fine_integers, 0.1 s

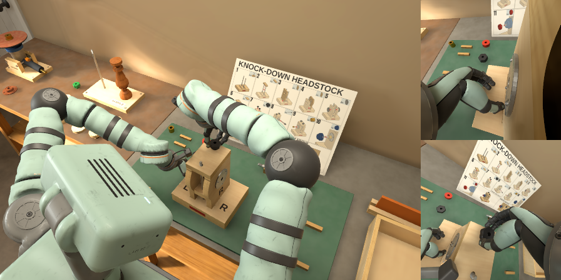R 498 50 244, -21 9 -97, 89 -39 -23, 26, tips 13 20 104, 21 58 105, 5 61 105. L 460 116 74, -4 -57 -82, -75 -52 40, 39, tips 12 -13 105, 20 -65 105, 5 -65 105. Base. Camera -18 -257 908, 58 36 -74, 50 -87 -3
49843,5017,24393,-24617,-16136,1822,2624,1314,2050,10427,2095,5808,10531,509,6060,10541,46009,11606,7402,23190,-10680,2894,3922,1247,-1338,10487,1986,-6511,10523,540,-6531,10517,0,0,0

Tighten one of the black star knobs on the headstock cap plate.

49764,4986,24339,-27635,-9629,1209,1138,1438,3469,10037,1875,4897,10327,474,5134,10305,45986,11447,7013,23210,-10613,2828,4604,1451,-1182,10518,1984,-6532,10525,528,-7494,10724,-8,12,2
